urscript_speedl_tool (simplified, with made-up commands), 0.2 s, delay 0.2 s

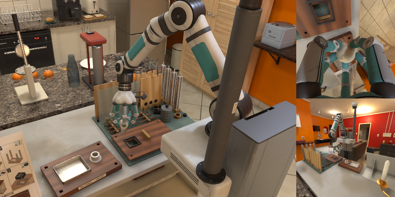R -77 751 991, 0 91 -41, -49 -35 -80, 38, tips 0 -26 146, 27 -8 146, 17 23 146, -16 22 146, -25 -8 146. Base. Camera 935, 2 53 85, 100 -5 0

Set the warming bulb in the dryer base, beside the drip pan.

speedl(in_tool([-0.151, 0.138, 0.068, 0.22, 0.38, -0.90]), a=5)
rq_move(217)
set_thumb([0.000, 0.000, 0.000])
set_index([0.000, 0.000, 0.000])
set_middle([0.000, 0.000, 0.000])
set_ring([0.000, 0.000, 0.000])
set_little([0.000, 0.000, 0.000])
set_base([0.000, 0.000, 0.00])
